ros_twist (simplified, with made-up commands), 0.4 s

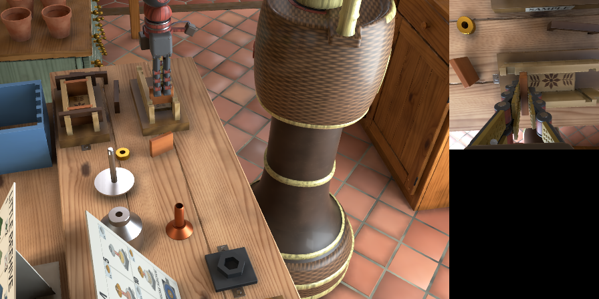R 433 281 114, -1 -1 -100, 38 -93 1, 11. Base. Camera 182 1433 941, 5 -75 -66, -99 -11 5

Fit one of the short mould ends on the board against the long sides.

twist: {linear: {x: 0.001, y: 0.001, z: -0.066}, angular: {x: 0.02, y: 0.02, z: 0.00}}
gripper: {position: 0.000}
cmd_vel: {linear: {x: 0.000, y: 0.000}, angular: {z: 0.000}}
